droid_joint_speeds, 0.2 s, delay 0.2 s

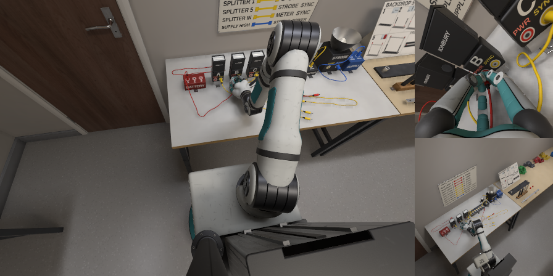R joints 17 52 118 -24 -68 -160, 697 -101 820, 97 9 -22, -24 25 -94, 6, tips 0 -2 146, 7 3 147, 11 12 145, -12 10 145, -8 1 146. Torso joints 614. Base. Camera 3 176 1539, 44 -7 -90, -17 -99 0

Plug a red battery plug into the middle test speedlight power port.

[-0.03, 0.03, -0.09, 0.02, 0.06, 0.02, 0.77, 0.000, 0.000, 0.000, 0.000, 0.000, 0.000, 0.000, 0.000, 0.000, 0.000, 0.000, 0.000, 0.000, 0.000, 0.000, 0.000, 0.000, 0.000, 0.00]
